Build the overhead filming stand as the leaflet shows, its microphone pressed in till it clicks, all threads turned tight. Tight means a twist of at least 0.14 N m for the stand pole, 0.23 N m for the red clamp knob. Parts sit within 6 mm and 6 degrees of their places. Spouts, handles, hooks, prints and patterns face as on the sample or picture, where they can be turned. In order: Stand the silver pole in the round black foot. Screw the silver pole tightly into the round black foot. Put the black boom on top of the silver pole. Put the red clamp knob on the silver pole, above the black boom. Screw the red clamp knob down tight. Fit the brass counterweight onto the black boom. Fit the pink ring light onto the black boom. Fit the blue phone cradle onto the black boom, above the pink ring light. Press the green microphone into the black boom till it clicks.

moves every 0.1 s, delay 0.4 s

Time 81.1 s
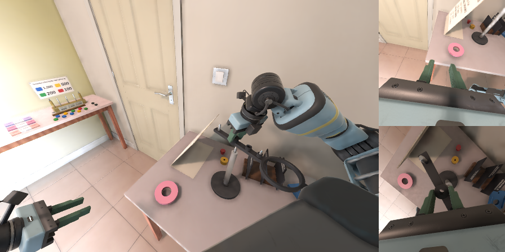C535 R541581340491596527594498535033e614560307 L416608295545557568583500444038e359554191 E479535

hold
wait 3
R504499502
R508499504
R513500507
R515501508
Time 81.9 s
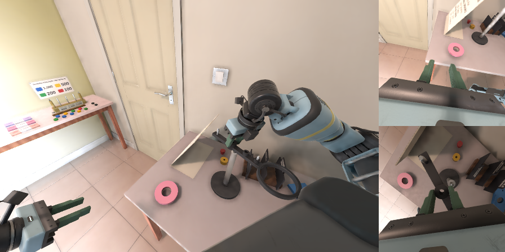C535 R540583339491596527594499535033e614561308 L416608295545558568583500444038e359554191 E479535

R512501506500501499500
R507501503
R503501501
hold
hold
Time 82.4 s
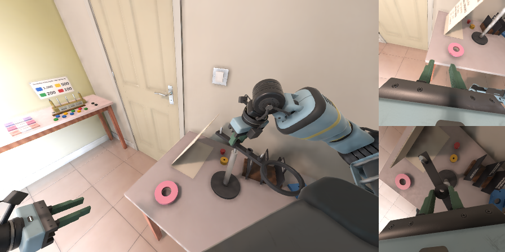C535 R545583342491596527594499535033e618559304 L416608295545557568583500444038e359554191 E479535

R500500500
hold
R500502500
R500503500
R500504500
R500504500
R500505500
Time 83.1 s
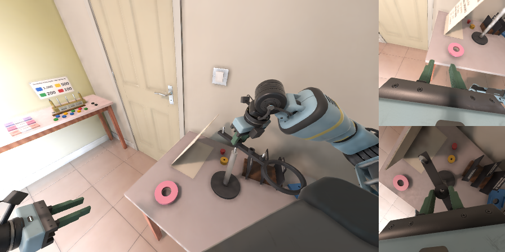C535 R547584343492596527594498534033e619559303 L416608295545557568583500444038e359554191 E479535

R500505499
R500505499
R500504500
R500504500
R501505500
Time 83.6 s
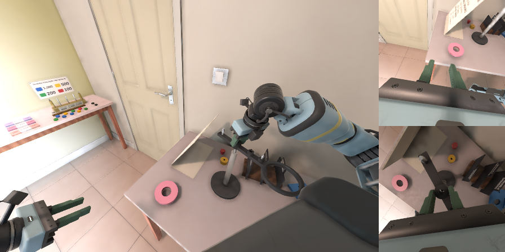C535 R546587343492596527594498534033e619560303 L416608295545558568583500444038e359554191 E479535

R501505500
R500505499
R500505499
R500505500
R500504500
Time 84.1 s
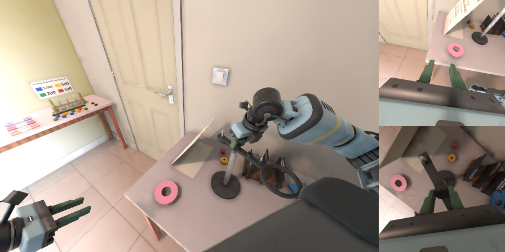C535 R547589343492596527594498534033e620560302 L416608295545558568583500444038e359554191 E479535

R500504500
R500504500
R500505500
R500505499
hold
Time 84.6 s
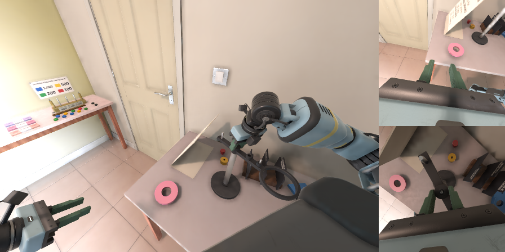C535 R547592343492596527594498534033e620561301 L416608295545558568583500444038e359554191 E479535

R500500500
hold
hold
R500501500
R500502500
hold
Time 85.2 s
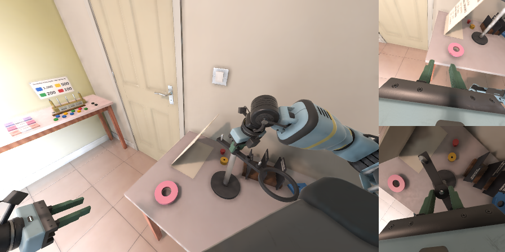C535 R547594343492596527594498534033e620561301 L416608295545558568583500444038e359554191 E479535

hold
R500501500500500500514
R500499500
R500492499
R500484498
R501474497
R501467497
R501470498
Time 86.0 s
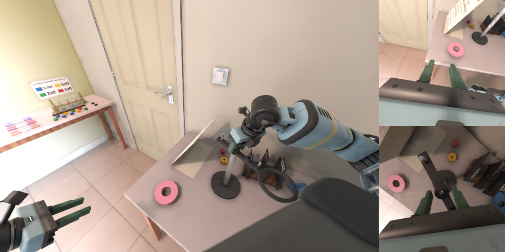C535 R547593343492596527594498534047e620561301 L416608295545558568583500444038e359554191 E479535

R501480498
R500490499
hold
R500500500
hold
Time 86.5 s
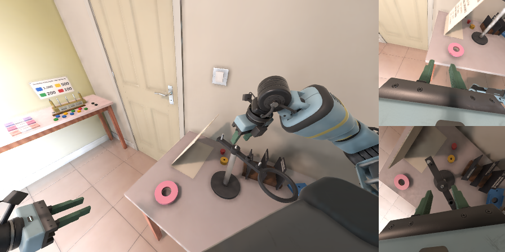C535 R547579342492596527594498534047e618558304 L416608295545557568583500444038e359554191 E479535

hold
Re504491497
Re506484496
Re506483496
Re505486496
Re504486496
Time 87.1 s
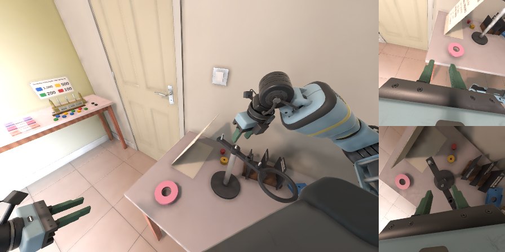C535 R547579341492596527594498534047e618557304 L416608295545558568583500444038e359554191 E479535

Re504487496
R500501500e503488497
Re503488497
Re502489497
Re502490497
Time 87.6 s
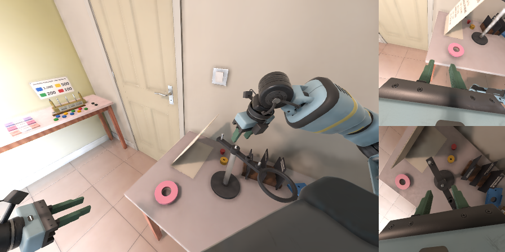C535 R547579342492596527594498534047e621550302 L416608296545557568583500444038e359554192 E479535

Re502489497
Re502489497
Re502490497
Re502491497
R499501500e501491498
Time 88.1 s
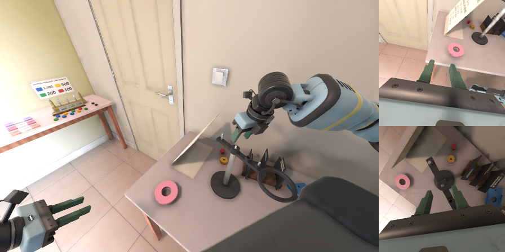C535 R547579342493596527594498534047e622543300 L416608296545558568583500444038e359554192 E479535

Re500489498
Re501488497
Re501490497
hold
hold
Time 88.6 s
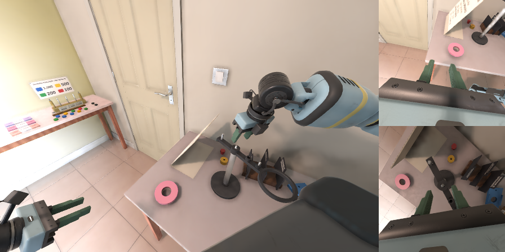C535 R547579342493596527594497534047e622537299 L416608296545557568583500444038e359554192 E479535

hold
R500500500
hold
R500499500500500501504
R501497504
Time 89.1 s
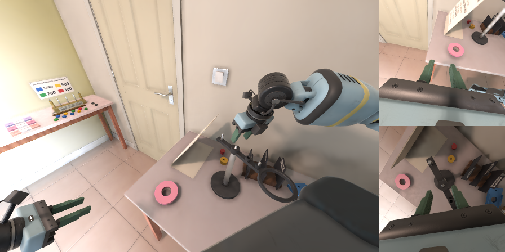C535 R547579342493596527594497534047e623535298 L416608296545558568583500444038e359554192 E479535

R502494510501500500500
R503492521503499500500e497494502
R503492531505499500500
R505496539506499501500
R506504544506499501500
R506515545506499501500
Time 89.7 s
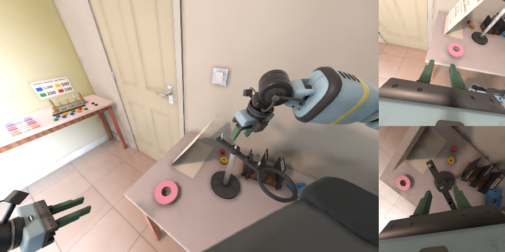C535 R548577346492595529594497535051e622534299 L416608296545557568583500444038e359554192 E479535

R505525541506499501500
R505533537505500502500
R505538533503501502500e494507508
R505541530502501502500e491506510
R503542527501502502500
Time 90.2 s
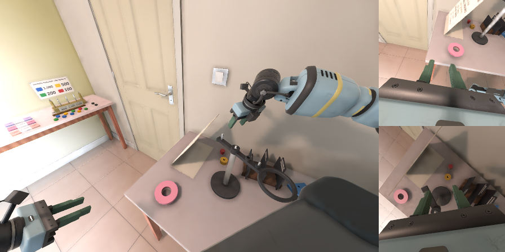C535 R550581368490592538593495536051e619535303 L416608296545558568583500445038e359554192 E479535

R503544524500503502500
R503547522499503501500
R504547521497504500500
R504548519496505500500
R503548518495505500500e475514519
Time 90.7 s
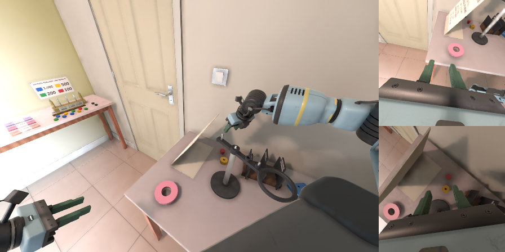C535 R552603384488591540594498534051e614540309 L416609296545558568583500444038e359554192 E479535

R503548516493505500500
R503544514493505499500
R503538512494505499500
R502528508495504499500
R501517504497503499500
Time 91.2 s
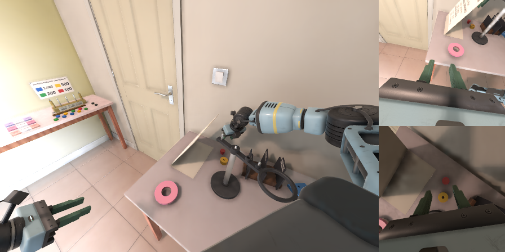C535 R554628394491594533597500526051e601547318 L416608295545558568583500444038e359554191 E479535

R500507502
R500503501
R501500501500500500500
R500500500
R500500500
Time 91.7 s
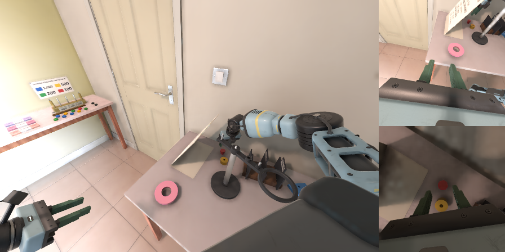C535 R555641398494597526598500520051e592555322 L416608295545557568583500444038e359554191 E479535

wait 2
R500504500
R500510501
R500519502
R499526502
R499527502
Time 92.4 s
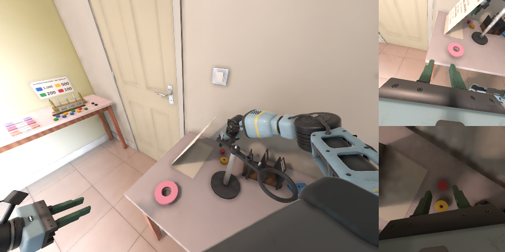C535 R555642398494597526598500520051e592556322 L416608295545557568583500444038e359554192 E479535

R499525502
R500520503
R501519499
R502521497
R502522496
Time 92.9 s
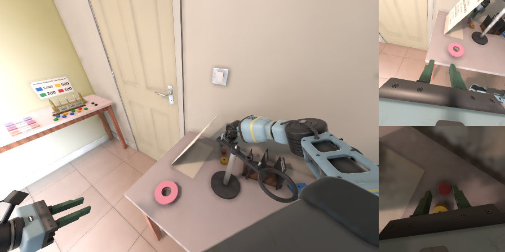C535 R555652398494597525598501520051e587562323 L416608295545558568583500444038e359554191 E479535

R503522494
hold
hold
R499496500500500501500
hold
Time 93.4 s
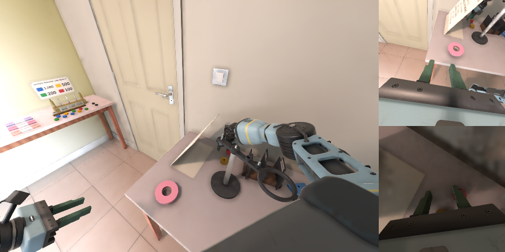C535 R555657401496596527598498521051e583568324 L416609296545558568583500444038e359555192 E479535

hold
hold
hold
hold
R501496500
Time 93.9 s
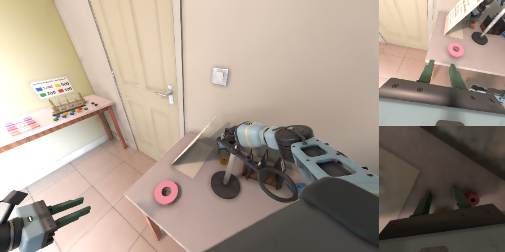C535 R555659399495597525598500520051e583567323 L416608295545557568583500444038e359554191 E479535

R501491500
R501483498
R500479496500498500500
R501479495499494499500
R502484495499489498500
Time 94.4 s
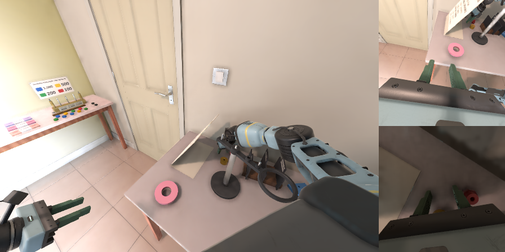C535 R555658400495597525598500520051e584566323 L416608295545557568583500444038e359554191 E479535

R503491495499485498500
R504495496498482498500e504495499
R504497495498481497500
R504497496499481497500
R504498496499481497500
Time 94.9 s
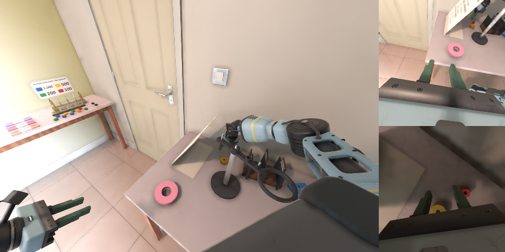C535 R556649398494597524595498531051e590560322 L416608295545557568583500444038e359554192 E479535

R505498495498481497500
R504498495498481497500
R504498496499481497500
R505498495499481497500
R506498495498481497500
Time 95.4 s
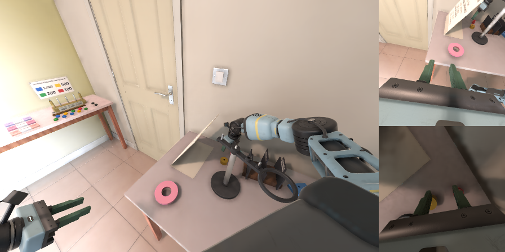C535 R558647395491598518578495562051e592559322 L416608295545557568583500444038e359554191 E479535

R505498495498480497500
R504498496499480497500
R505498496499481497500
R505498495498481497500
R505497495498481497500
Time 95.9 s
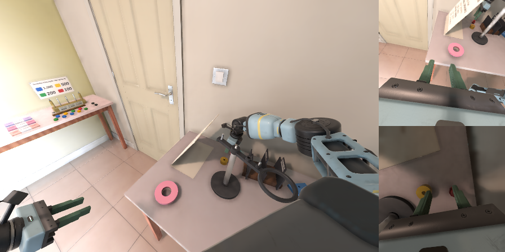C535 R561645393491599512551494586051e593559321 L416608295545557568583500444038e359554191 E479535

R504497496499481497500
R504497496499481497500
R505498495498481497500
R505498496498481497500
R505498496499481497500
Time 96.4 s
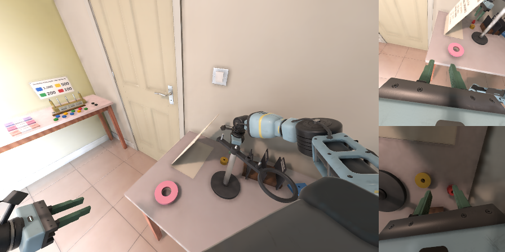C535 R563644390493600506517495598051e594559321 L416608295545557568583500444038e359554191 E479535

R505498496499482497500
R505498496499484497500
R503498498499489498500e499495501
R502499499499493499500
hold
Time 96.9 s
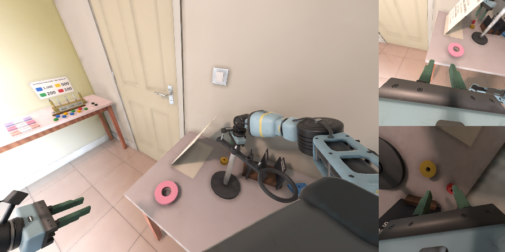C535 R566643388497600502484498599051e594558321 L416608295545557568583500444038e359554191 E479535

hold
hold
hold
hold
hold
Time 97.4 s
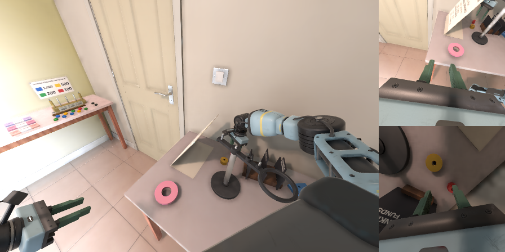C535 R567642387500600499466501594051e594557321 L416608295545557568583500444038e359554191 E479535

hold
R501501501501498499491
R502502503501497497500
R503504506502494495500
R504506509504491493500
R505507511505488491500
R506507512505487490500
R505507512505487491500
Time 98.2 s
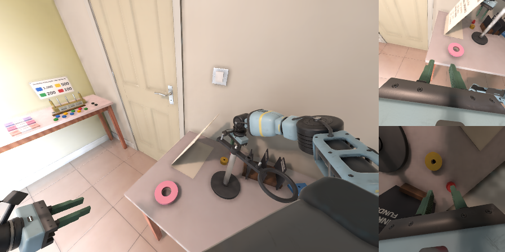C535 R568643388504600501462500592042e592557322 L416608295545557568583500444038e359554191 E479535

R505506510505489492500
R503504508504492494500
R502503505503495497500
hold
R501500501500499499500
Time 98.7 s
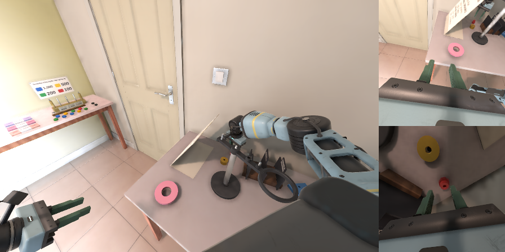C535 R571646394518598513442500582042e588559323 L416608295545558568583500444038e359554191 E479535

hold
R499500500500500500500
hold
R500500500
hold
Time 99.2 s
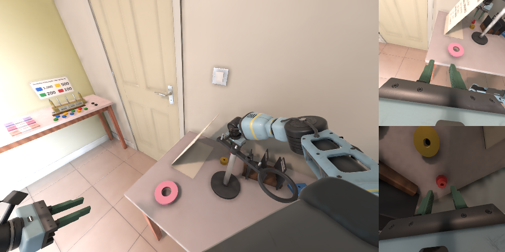C535 R571647396521597516438501578042e587559324 L416608295545557568583500444038e359554191 E479535

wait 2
R501506500
R501512501
R501517502
R501518502
R502515502
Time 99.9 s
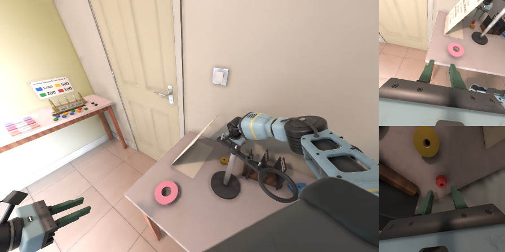C535 R571648396521597516438500579042e587560324 L416608295545557568583500444038e359554191 E479535

R501509501
R501504500
hold
hold
hold
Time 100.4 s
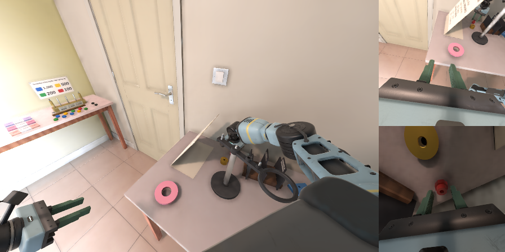C535 R572655397520597516438500579042e583565324 L416608295545558568583500444038e359554191 E479535

R499500501500500500491
R499501501500500500460
R499501500500500500462
hold
hold
hold
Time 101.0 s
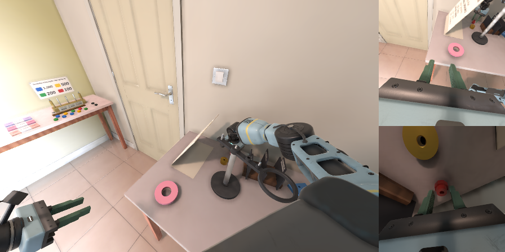C535 R572656397520597516438500579031e583566324 L416608295545557568583500444038e359554191 E479535

hold
R500497500
R500492500
R500483500
R499474499499500501500
R495463499499500503500
R491456497498500506500
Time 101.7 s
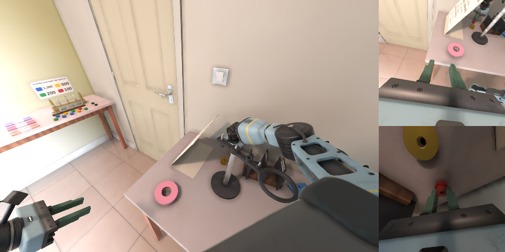C535 R572655397520597516438500579022e583565324 L416608295545558568583500444038e359554191 E479535

R486451496497500509500
R483450495497500511500
R481448495497500513500e514476494
R482449495496500513500
R482448495496500513500
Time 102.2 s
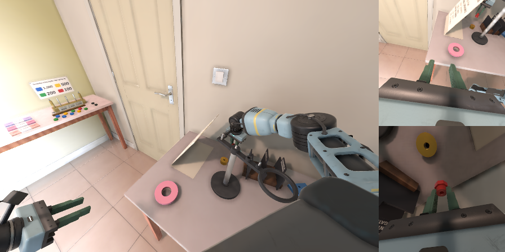C535 R568635396513598513438497579022e592554322 L416608295545557568583500444038e359554191 E479535

R481449494497499512500
R481447495497499512500
R481446495497500513500
R481447495496500513500
R482447495496500513500 L500499501500500500514
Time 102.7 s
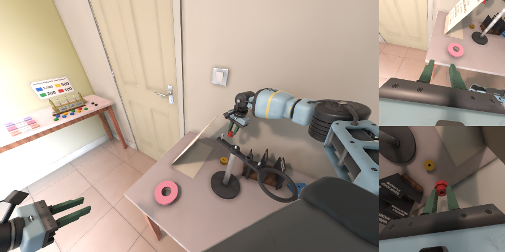C535 R558607393489599508440488579022e598543320 L416608296545558568583500444038e359554192 E479535

R481447495497500513500e496484500 L500495503500499498500
R481447495497500513500e495483500 L501489507499499495500
R481447495497499512500 L502479512498498491500
R482448495497499512500 L503471518498497487500
R482445495497500513500 L503463523498496484500
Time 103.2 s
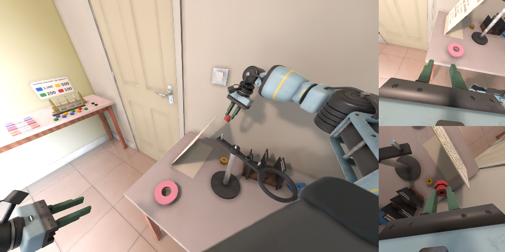C535 R548579390466594502444479580022e598536319 L416608296546557568583499445052e359554192 E479535

R482447495496500513500 L504460525497496482500
R480449494496500513500 L504458525497496481500
R478452493497500513500 L504458526497496481500
R471462491497500512500 L503459526497495481500
R463473490497499513500 L503458526497495481500
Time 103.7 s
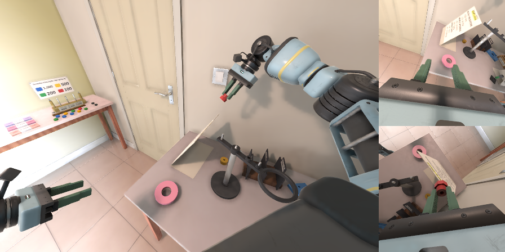C535 R538550387445584496450471581022e592528320 L417591306555548569583476450052e358553197 E479535

R454485487497499513500e498502501 L503458525497496481500e501495519
R449493485497500513500 L503458525497496481500
R447496484496500513500 L503458526497495481500
R447497485496500513500 L502459526497495481500
R446497485497500513500 L502458526498496482500
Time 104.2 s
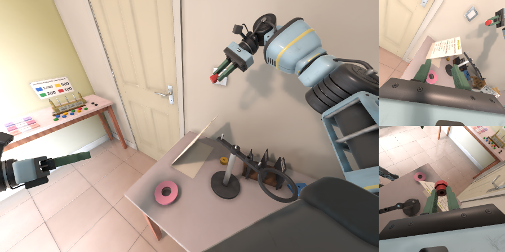C535 R520532382428568491456465583022e587525321 L419569319564531571573445459052e359552207 E479535

R446497485497500513500 L502458525497496482500
R447498484497500513500e488509506 L502458525497495481500
R447497484497500513500 L501459525497495481500
R448497485496500512500 L501462523498496483500
R447498485496500512500 L501467521498496485500
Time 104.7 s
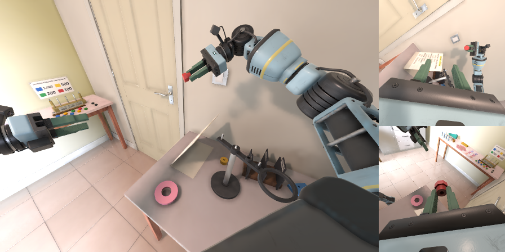C535 R494530374415551488464461585022e585529323 L420548332566514574555423466052e360550217 E479535

R447496486497500513500 L500476515498497489500
R447497485497500513500 L500484509499498494500
R447497485497501513500 L500493504500499497500
R449497485497501513500e469514505
R453497486497500512500
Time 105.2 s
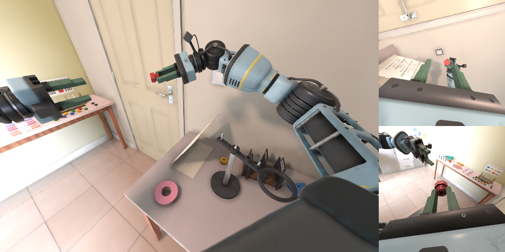C535 R463529365405527484474459588022e573537327 L421528345562498579529408475052e364545229 E479535

R459498488498500510500 L500500500
R470497492498500507500
R482499495499500505500
R492499498
hold
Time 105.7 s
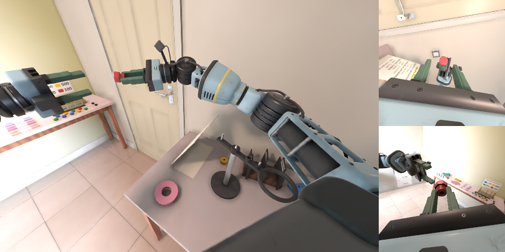C535 R436527357401505483483459590022e556545329 L421526345561496579527407475052e364544230 E479535

R500500500
hold
hold
hold
hold
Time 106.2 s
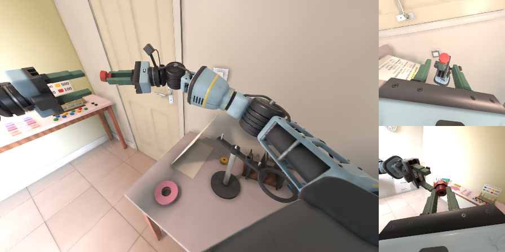C535 R431527356401500483485459590022e551547329 L421526345561496579527407475052e364544230 E479535

L503499503
L506498506
L511497510500499501500
L514496514
L515496516500499501500
L513498515
L511498513500500501500
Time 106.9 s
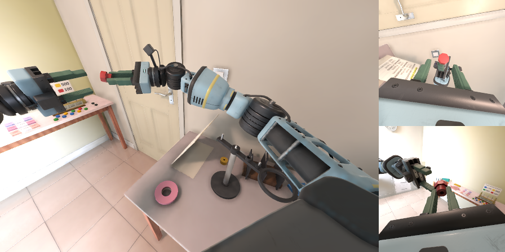C535 R431527356401500483485459590022e551547329 L422525347561496579527407475052e365544232 E479535

L509499511
L506500508
L503500505
L502500502
hold
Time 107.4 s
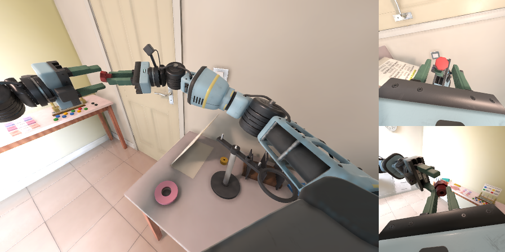C535 R431527356401500483485459590022e551547329 L430524355560497580529408475052e370539241 E479535

hold
L501500501500500500488
L501500502500500500460
L501500502500500500460
L500500501500500500464
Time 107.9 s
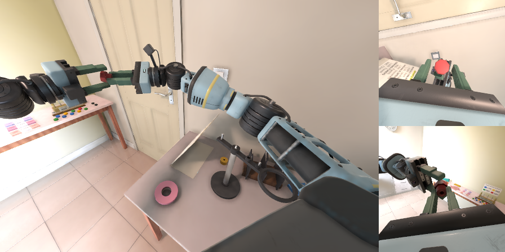C535 R431527356401500483485459590022e551547329 L431524357560497580529408475052e370539242 E479535

hold
L500500500
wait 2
R500500500500500500518
hold
R504500501 L498499500
